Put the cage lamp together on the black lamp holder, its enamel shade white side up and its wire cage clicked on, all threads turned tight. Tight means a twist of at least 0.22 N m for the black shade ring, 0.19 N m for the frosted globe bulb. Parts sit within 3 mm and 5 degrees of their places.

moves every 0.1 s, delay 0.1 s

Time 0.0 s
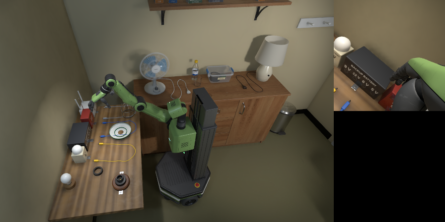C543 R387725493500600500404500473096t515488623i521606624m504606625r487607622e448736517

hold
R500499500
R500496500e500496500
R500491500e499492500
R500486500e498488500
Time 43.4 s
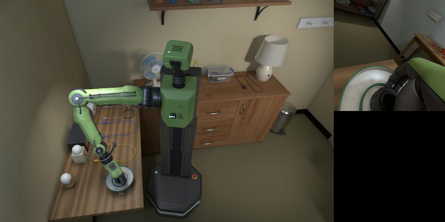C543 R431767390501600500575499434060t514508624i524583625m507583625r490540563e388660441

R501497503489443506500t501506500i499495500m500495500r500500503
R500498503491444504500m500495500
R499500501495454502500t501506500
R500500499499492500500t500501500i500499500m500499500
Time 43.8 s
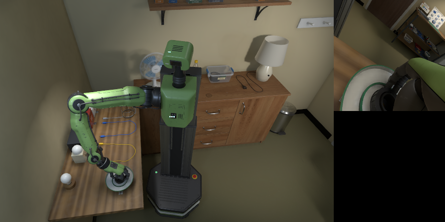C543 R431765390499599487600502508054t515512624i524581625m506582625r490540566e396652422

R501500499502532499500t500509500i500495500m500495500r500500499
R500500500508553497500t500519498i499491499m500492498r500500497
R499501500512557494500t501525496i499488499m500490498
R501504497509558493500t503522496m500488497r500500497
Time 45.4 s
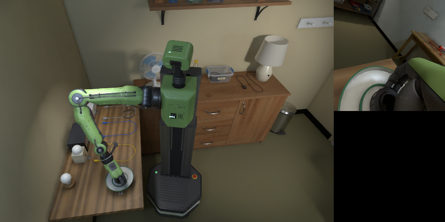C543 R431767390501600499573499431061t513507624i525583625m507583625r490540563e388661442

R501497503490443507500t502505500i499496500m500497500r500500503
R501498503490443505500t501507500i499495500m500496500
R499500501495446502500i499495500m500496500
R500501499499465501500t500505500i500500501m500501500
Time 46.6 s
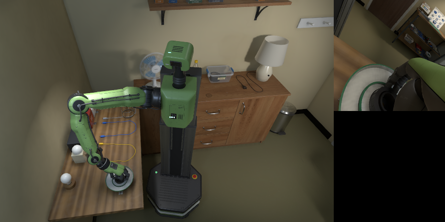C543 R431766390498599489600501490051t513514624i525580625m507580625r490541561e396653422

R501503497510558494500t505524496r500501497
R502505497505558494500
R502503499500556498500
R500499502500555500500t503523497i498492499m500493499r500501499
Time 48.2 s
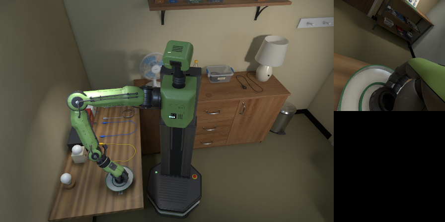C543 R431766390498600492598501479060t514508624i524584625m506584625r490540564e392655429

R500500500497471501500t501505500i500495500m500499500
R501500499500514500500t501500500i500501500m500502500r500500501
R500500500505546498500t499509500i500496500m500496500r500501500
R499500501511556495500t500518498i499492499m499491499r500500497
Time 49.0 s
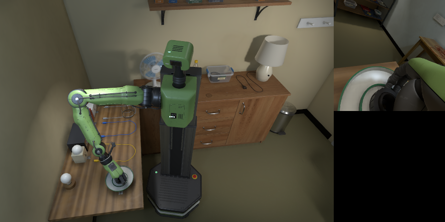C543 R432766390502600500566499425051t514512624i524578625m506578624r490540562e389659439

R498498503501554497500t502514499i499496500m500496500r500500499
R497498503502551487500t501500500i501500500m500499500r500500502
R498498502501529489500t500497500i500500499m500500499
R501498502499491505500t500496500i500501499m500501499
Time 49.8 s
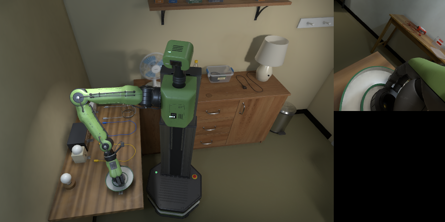C543 R432767390501600500548499412060t514508624i524583625m506583625r490540563e387664448

R498495503499443503500
R500496503493443506500i499502500m500501500
R501498503489443506500t500506500i499494500m500496501r500500502
R500499502491444504500i499494500m500500501
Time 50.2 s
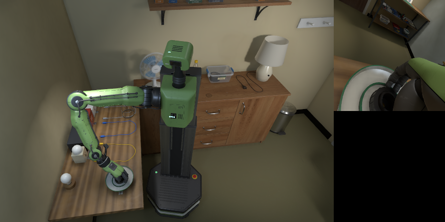C543 R431766390498600493596500473061t515508624i524585625m506584625r490540565e392655430

R500500501496460502500
R500501499500501500500t500504500i500501500
R500500500503537498500t500507500i500497500m500496499r500500499
R500500501509555496500t501516498i500492499m500491498r500500497
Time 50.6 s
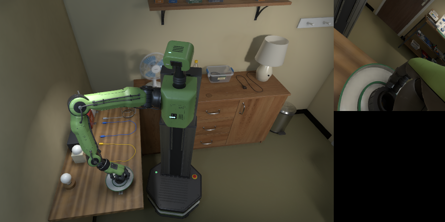C543 R431766389498599488600502502055t514512624i524582625m506584626r490540566e398652419

R501501500511558493500t503523496i499487498m500488497
R503504497508559493500t505521497m500488498r500500497
R503504497503558496500t506522496i499486498m500488498r500500497
R502501500500557499500t505525496i499489499m500491499
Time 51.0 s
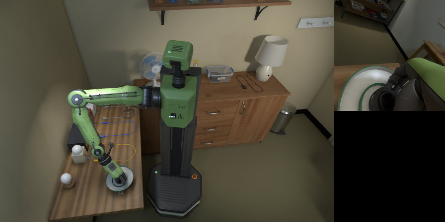C543 R431766389501600500571500429050t513512624i524578625m506578624r490540563e390658437

R500498503501555498500t503518498i499494500m500496500
R499497503502553490500t501504500i500499500m500499500r500500501
R499498502501540487500t500498500i500500499m500500499r500500502
R501498502500504500500t501497500i500502499m500501499
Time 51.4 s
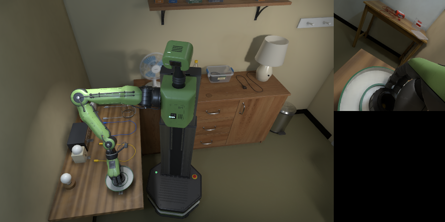C543 R431766390509600500503500400052t512512624i524580625m506579625r490540561e387667451

R504500501499470512500t501496500i500503500m500503500
R505504497498452509500
R502505497498448501500t500498500i500501500m500501500
R498500500500446499500i500501500
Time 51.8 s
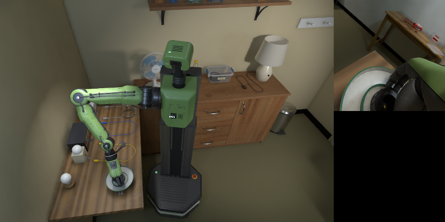C543 R432767389501600500543500410059t513508624i524583625m506583625r490540563e387665448

R498495502500444501500i500501500m500501500r500500501
R500495503495443505500t501500500
R502498502489443506500t502505501i500495501m501496501r500500503
R501499503490443505500t502506501i500494501
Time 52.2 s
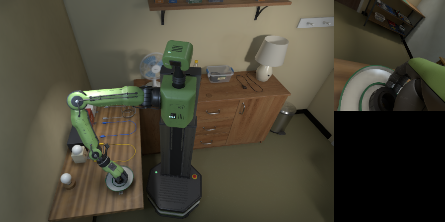C543 R431766390498600495595500467060t513508624i524584625m506583625r490540564e392655432

R499500502494447503500t501505500m500496500
R500500499498466501500t500499500i499500500m500500499
R500501499t500507499i499496499m500495499r500500499
Rt500517498i499492499m500493499r500500497
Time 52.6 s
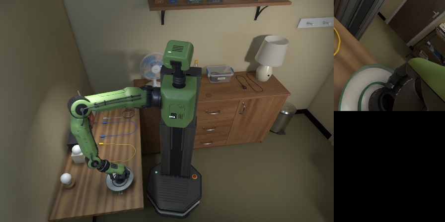C543 R431766390501599487596503527055t516510625i524581626m506581625r490540566e401651414

Rt500525496i499488498m500489498
R500500500500504500500r500500497
R501500501499521500500t502523496i499486498m500487497r500500497
R501501501500541499500t503523496
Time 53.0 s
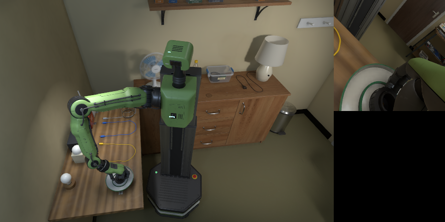C543 R431766390501599487597503523051t514513624i524580625m506580625r490540562e401651414

R500501500505553497500r500500497
R500501498510557494500t503524496r500501497
R501504497510559493500
R501505498506559494500
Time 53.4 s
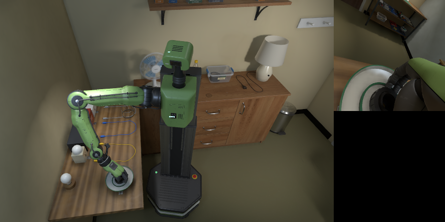C543 R431766390498600496587500451051t513513624i524579625m506579625r490541559e391656432

R500503500503559496500t504525496i499489498r500501498
R498500502502558496500t503520498i499493499m500493499
R497498503503555490500t502507500i500498500m500497500r499500500
R497498502502545486500t500498500i499500500m500499500r500499501
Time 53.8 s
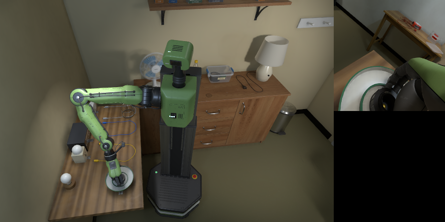C543 R431766390504600501523500403051t513512624i524579625m506579624r490542556e387664448

R500498502500511498500t500497500i500501500m500501500
R503499501498474513500t500496500i500502500m500502500
R505503498497453512500t500496500i500502500m500502500
R503506497498448503500t500498500
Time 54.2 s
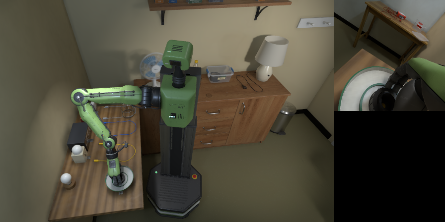C543 R431766390502600500522499402058t513509624i524582625m506582625r490541558e387667451

R499502499500447499500i500502500r500500501
R498496501501445501500t501500500i500502500m500501500r500500504
R499495503496443505500i500502500
R501497503490442507500t501503500i500497500m500498501r500499507
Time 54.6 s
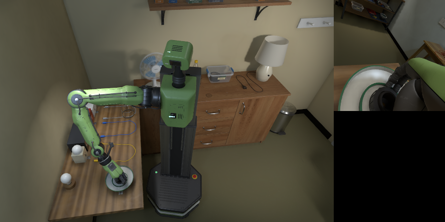C543 R431766390499600498589500454061t514508624i524584625m506583625r490541561e391656432

R501499503489443505500t501506500i500495500m500496501
R500501502492447503500m500495500
R500502501496479501500t501505500i499500500m500501500
R501502500500521499500t500502500i500499500m500498499
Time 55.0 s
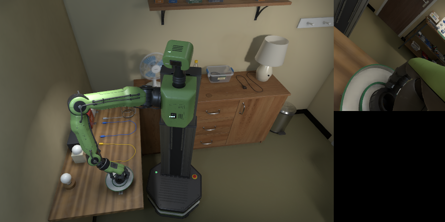C543 R431766390500599485598503518054t515512624i524581625m506581625r490540566e398652419

R500500500505548497500t500512499i499494500m500495499r500501499
R500500500510557495500t501520497i499489499m500489498r500500497
R500502497510559493500t502523496i499487498m500487497
R501504496507559493500t503520497i499486498m500486497r500500497
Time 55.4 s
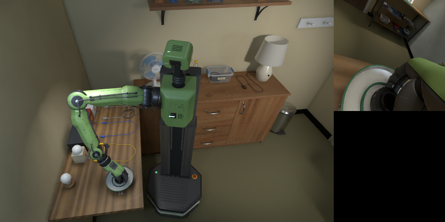C543 R431766390498600496589500455051t514515624i524581626m506582625r490540564e392656431

R501503498503559496500t503523496m500486497r500500497
R499500501502559497500t502521497i499491499m500491499
R497498502503556492500t501509500i500497500m500496500r500499500
R497498502502549486500t501499500i500501500m500500499r500500502
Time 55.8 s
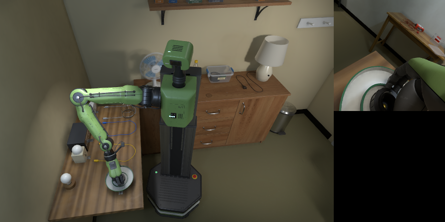C543 R432766390503600501527500404051t514513624i524579625m506580625r490540561e387664447

R499498502500518495500t500497500i500501500m500501500
R502498502498480511500t500497500i499503500m500502500
R504502498497456513500t500496500i499502500m500502500
R504505496498449505500
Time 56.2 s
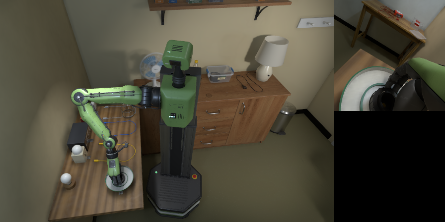C543 R431766390503600499518499402057t514510624i524583626m506583625r490540563e387667452

R500503498500446499500i500502500
R498497501501444500500t501500500r500500502
R498495503497443504500
R501496503491443507500t501502500r500500503
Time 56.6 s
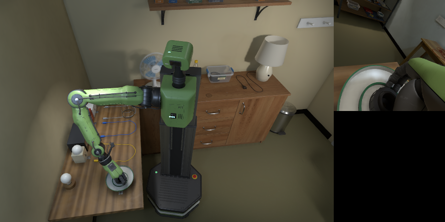C543 R431766390501600500581499442061t515508624i524584626m506584625r490540564e389659438

R501498503488443506500t500506500i500495500m500495500
R500501503491444504500
R500502501495471502500t500505500i500495500
R501501500499513500500t500500501i500500499m500500501
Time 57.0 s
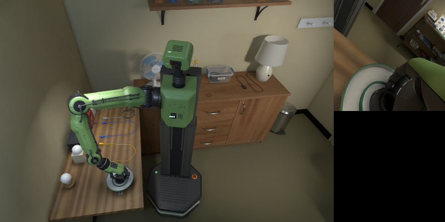C543 R431766390500599485599503517054t515512624i524581626m506581625r490540566e397652420

R500500500504544497500t500510500i499496500m500497500r500500499
R499499500510556495500t501519497i499492499m500493498r500500497
R500502498511558493500t502524496i499488499m499488497
R502504496507559493500t503521496i499487499m499486497r500500497
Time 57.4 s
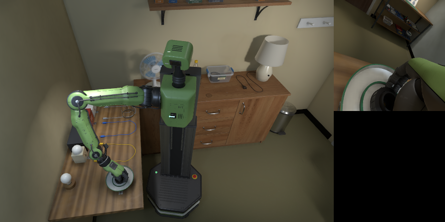C543 R431766390498600495591500459052t514515624i524582625m506583625r490540564e392655430

R502504497503559495500t502522496i498486498m500485497r500500497
R500501500502559498500i499490499m500490498
R498498502503556494500t501512499i500496499m500496499r500500499
R496498502503553486500t502500500i500501500m499500500r500500502
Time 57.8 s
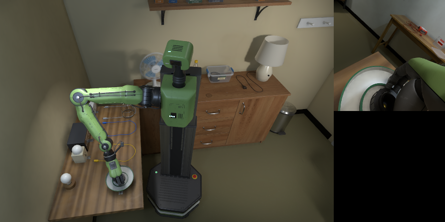C543 R432766390502600501531500405051t514514624i524579625m506580625r490540561e387664446

R498498502500526492500t501498500i500501500m500501500
R501497502498487508500t501497500i500503500m500502500
R504501499497459514500t500496500i500502500m500502500
R504505496498449507500i500501500
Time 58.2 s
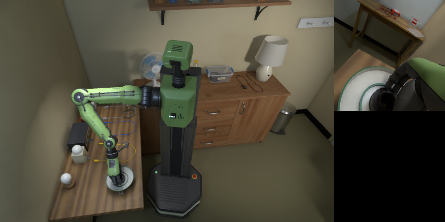C543 R431766390504600499514499401057t515511624i524583625m506583625r490540563e386668452

R501504497500447500500i500502500
R498498500501445499500r500500502
R498495503498443503500
R500496503492442506500
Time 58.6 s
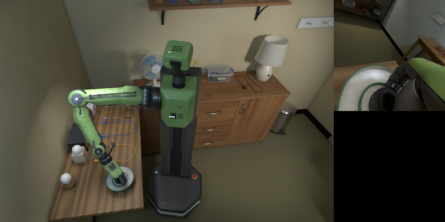C543 R431766390501600500579499439061t515508624i524585625m506584625r490540564e389659439

R501498503489443506500t500506500i499495500m501495500r500500502
R500500503490444504500
R500502501494454502500i500495500m500499500r500500501
R500502499498475501500t499500500i500501500m500501500
